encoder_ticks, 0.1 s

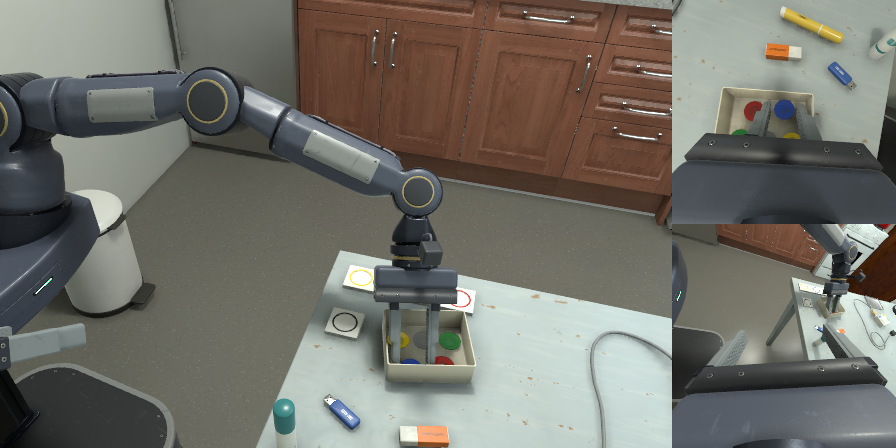R joints 9 13 -1 116 49 56 31, 421 -116 225, 20 83 -53, 91 5 42, 110. L joints 12 78 9 26 12 66 95, 741 169 29, 24 -60 -77, -93 -37 0, 37. Torso joints 487. Camera 823 -324 658, -29 72 -63, 92 39 2
2155,2196,2038,3368,2606,2683,2400,110,2180,2933,2148,2340,2187,2800,3126,37,487

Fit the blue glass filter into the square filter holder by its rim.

2155,2197,2037,3368,2606,2683,2400,110,2179,2934,2148,2343,2187,2796,3126,37,487
